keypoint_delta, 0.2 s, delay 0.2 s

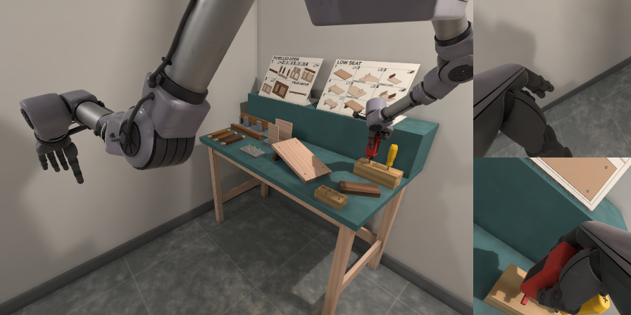R 618 496 1012, 0 100 0, 79 0 62, 36, tips 15 21 124, 23 72 125, 5 72 125, -11 40 59, -27 38 53. L -475 334 579, 0 100 0, 70 0 -72, 96, tips 15 12 123, 26 -105 124, 5 -106 125, -16 -106 122, -40 -102 103. Base. Camera 669, -2 47 88, 100 4 0

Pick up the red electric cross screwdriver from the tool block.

R501456501512500509488500490t503534489i498482495m500482494r500501498l500501499 L500500500
